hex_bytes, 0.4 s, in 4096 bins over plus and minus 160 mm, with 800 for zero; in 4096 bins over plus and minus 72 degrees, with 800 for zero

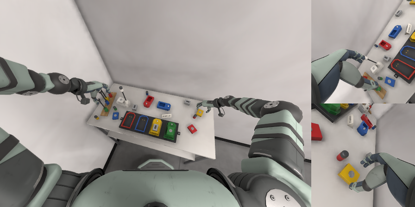R 363 696 408, 0 100 0, -84 0 54, 58, tips 12 4 104, 20 74 105, 5 75 105, -8 34 55. L -271 422 326, -1 100 0, -43 0 -90, 68, tips 12 1 104, 20 -79 105, 6 -79 105, -8 -34 55. Base. Head 0 56. Camera 1555, 0 83 56, 100 0 0

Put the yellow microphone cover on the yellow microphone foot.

80C81D93E80080080047F8008008008008008008008008008008008008008008008008008002A2800800800800800800800800800800800800800800800800800
